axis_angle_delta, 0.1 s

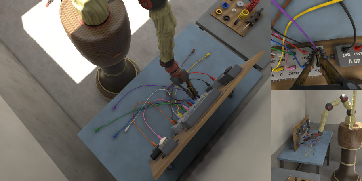R 655 262 82, 85 19 -49, -18 98 7, 11. Base. Camera 679 -135 1046, -25 12 -96, 55 83 -4

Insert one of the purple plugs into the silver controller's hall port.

position: 1.1 0.3 0.6; rotation: 0.35 -0.94 0.03 0.7; gripper: 0.0
base: 0.0 0.0 0.0
